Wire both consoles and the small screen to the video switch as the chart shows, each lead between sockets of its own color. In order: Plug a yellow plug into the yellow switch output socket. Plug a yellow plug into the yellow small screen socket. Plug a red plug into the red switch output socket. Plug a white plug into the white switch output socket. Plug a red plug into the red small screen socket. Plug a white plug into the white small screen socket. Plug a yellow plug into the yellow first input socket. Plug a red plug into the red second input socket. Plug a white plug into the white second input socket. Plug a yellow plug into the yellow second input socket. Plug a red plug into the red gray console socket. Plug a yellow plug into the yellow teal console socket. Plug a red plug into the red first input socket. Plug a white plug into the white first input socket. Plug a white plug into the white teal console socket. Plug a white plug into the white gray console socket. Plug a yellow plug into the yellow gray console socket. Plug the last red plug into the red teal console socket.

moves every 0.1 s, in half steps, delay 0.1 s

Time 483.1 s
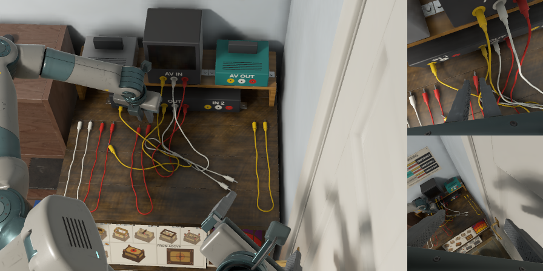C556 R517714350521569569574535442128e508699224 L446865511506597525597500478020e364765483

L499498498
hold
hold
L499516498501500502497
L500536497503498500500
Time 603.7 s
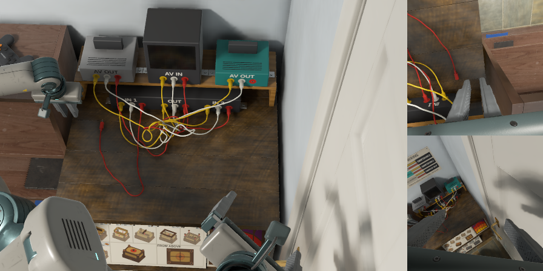C556 R517714350521569569574535442128e508699224 L391849505501597524400500503020e314772454

L543546507
L560556509
L569558506
L569554506503502500500
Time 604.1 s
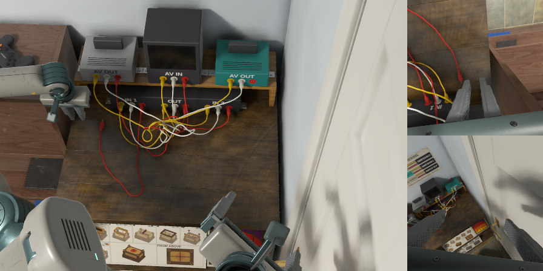C556 R517714350521569569574535442128e508699224 L397856506501597525400500503020e320770459

L556542504
L541530501
L523516499502500499500
hold
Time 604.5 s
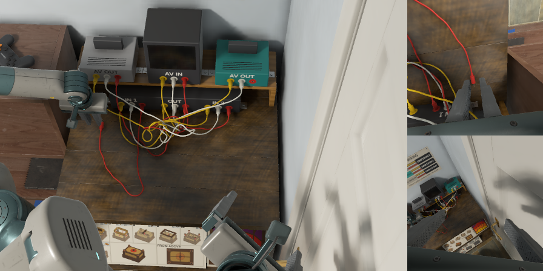C556 R517714350521569569574535442128e508699224 L407864507500597526400499503020e330768467

hold
hold
hold
L501512513
